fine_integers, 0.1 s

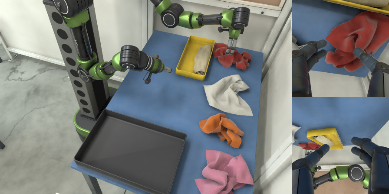R 430 -139 150, 7 70 -71, -100 7 -3, 45, tips 0 -32 146, 12 31 147, -12 31 147. L 711 206 98, 3 -1 -100, -11 99 -1, 57, tips 0 37 145, 12 -36 147, -12 -36 147. Base. Camera 665 -932 892, -24 61 -75, 93 37 0
42965,-13884,14964,-16895,18004,6666,4519,0,-3174,14557,1151,3059,14672,-1152,3052,14653,71123,20581,9798,-1760,31084,-200,5670,0,3748,14548,1152,-3626,14701,-1151,-3637,14658,0,0,0

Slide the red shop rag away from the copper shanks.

42964,-13887,14960,-16889,18008,6643,4482,0,-3147,14556,1151,3091,14674,-1151,3030,14652,71359,20499,7854,-3142,31143,-248,5695,0,3806,14534,1152,-3638,14693,-1152,-3654,14705,-7,20,2
